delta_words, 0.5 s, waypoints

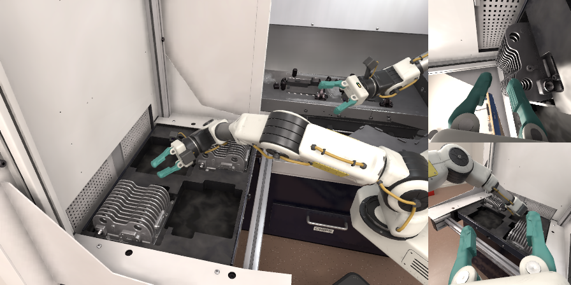R 319 407 763, -94 9 -33, -34 -42 84, 72. L -154 587 675, -80 27 -54, 37 93 -8, 23. Camera 1564, 0 59 81, 100 0 0

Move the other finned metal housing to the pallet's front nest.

R right 0 tipaway 0 L left 3 down 36 near 8 cw 1
